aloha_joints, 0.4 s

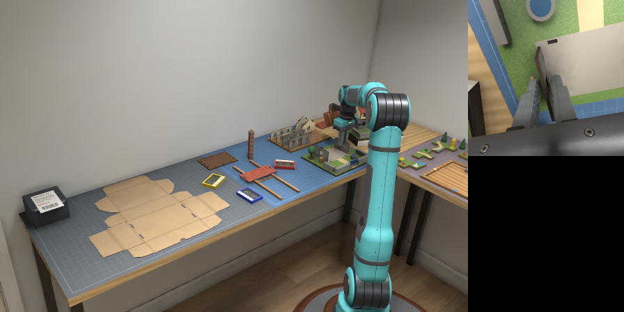R joints 40 10 100 0 70 -40, 582 -438 51, 0 0 -100, 0 100 0, 16. Base. Camera -553 1078 942, 69 -55 -47, -61 -79 3
[0.700, 0.171, 1.741, 0.003, 1.224, -0.703, 0.15, 0.000, 0.000, 0.000]

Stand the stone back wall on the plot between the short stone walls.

[0.689, 0.158, 1.690, -0.004, 1.284, -0.660, 0.22, 0.000, 0.000, 0.000]
